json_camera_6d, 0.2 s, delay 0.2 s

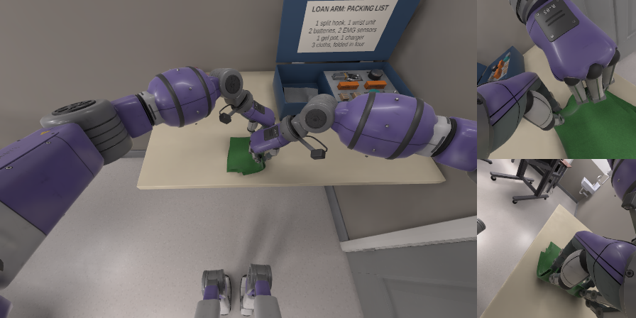R 69 -1 555, 0 44 90, -100 -1 1, 1, tips 14 35 124, 20 53 126, 4 49 126, -13 47 122. L 70 -73 601, 0 50 86, -100 -1 0, 0, tips 14 -34 125, 19 -49 125, 4 -49 124, -13 -47 121. Base. Head 0 60. Camera 1288, 0 -50 -87
{"right": {"position": [0.069, -0.001, 0.555], "rotation": [-0.014, 0.900, -0.435, -1.000, -0.012, 0.007], "gripper": 0.001, "thumb": [0.014, 0.035, 0.124], "index": [0.020, 0.053, 0.126], "middle": [0.004, 0.049, 0.126], "ring": [-0.013, 0.047, 0.122]}, "left": {"position": [0.070, -0.073, 0.601], "rotation": [-0.013, 0.865, -0.502, -1.000, -0.014, 0.002], "gripper": 0.000, "thumb": [0.014, -0.034, 0.125], "index": [0.019, -0.049, 0.125], "middle": [0.004, -0.049, 0.124], "ring": [-0.013, -0.047, 0.121]}, "base": [0.000, 0.000, 0.000], "head": [-0.001, 1.049]}

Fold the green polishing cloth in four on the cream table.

{"right": {"position": [0.068, -0.001, 0.555], "rotation": [-0.014, 0.900, -0.435, -1.000, -0.011, 0.009], "gripper": 0.000, "thumb": [0.017, 0.053, 0.118], "index": [0.020, 0.040, 0.121], "middle": [0.004, 0.043, 0.123], "ring": [-0.013, 0.047, 0.122]}, "left": {"position": [0.069, -0.073, 0.601], "rotation": [-0.013, 0.865, -0.502, -1.000, -0.013, 0.004], "gripper": 0.000, "thumb": [0.017, -0.054, 0.118], "index": [0.019, -0.037, 0.120], "middle": [0.004, -0.046, 0.123], "ring": [-0.013, -0.047, 0.121]}, "base": [-0.001, -0.021, 0.000], "head": [-0.001, 1.049]}
